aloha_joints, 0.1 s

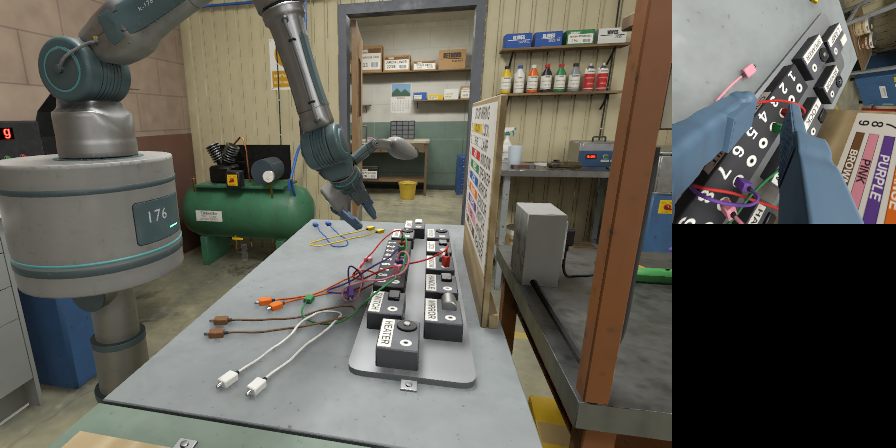R joints -1 56 107 93 43 -30, 598 178 1016, 24 69 -68, 74 33 59, 27. Torso joints 411. Base. Camera 735 -749 1237, -22 94 -25, 97 22 -2
[-0.014, 0.971, 1.871, 1.623, 0.759, -0.522, 0.30, 0.411, 0.000, 0.000, 0.000]

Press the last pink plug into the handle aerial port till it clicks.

[-0.066, 1.055, 1.844, 1.711, 0.747, -0.193, 0.30, 0.411, 0.000, 0.000, 0.000]
